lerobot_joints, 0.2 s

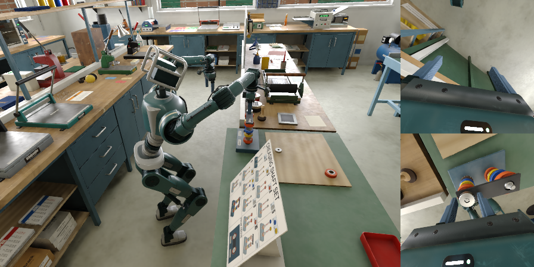R joints 138 30 -125 82 -49 91 72, 483 -190 191, 0 0 -100, -54 -84 0, 46. L joints 138 55 -117 103 -62 98 -137, 412 284 161, 0 0 -100, 0 100 0, 110. Torso joints 267. Base. Camera -134 -1245 807, 24 81 -54, 95 -31 -4
{"right_j1.pos": 138.2, "right_j2.pos": 30.1, "right_j3.pos": -124.5, "right_j4.pos": 82.3, "right_j5.pos": -49.4, "right_j6.pos": 90.9, "right_j7.pos": 72.2, "right_grip.pos": 42, "left_j1.pos": 137.7, "left_j2.pos": 55.4, "left_j3.pos": -116.6, "left_j4.pos": 102.9, "left_j5.pos": -62.1, "left_j6.pos": 98.2, "left_j7.pos": -136.7, "left_grip.pos": 100, "t1.pos": 267.1, "forward.pos": 0.0, "left.pos": 0.0, "turn_left.pos": 0.0}

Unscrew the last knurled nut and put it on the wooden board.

{"right_j1.pos": 139.2, "right_j2.pos": 29.5, "right_j3.pos": -126.1, "right_j4.pos": 82.3, "right_j5.pos": -48.4, "right_j6.pos": 90.2, "right_j7.pos": 100.5, "right_grip.pos": 42, "left_j1.pos": 137.7, "left_j2.pos": 55.3, "left_j3.pos": -116.6, "left_j4.pos": 102.8, "left_j5.pos": -62.0, "left_j6.pos": 98.3, "left_j7.pos": -136.7, "left_grip.pos": 100, "t1.pos": 266.6, "forward.pos": -0.1, "left.pos": 0.2, "turn_left.pos": 0.0}
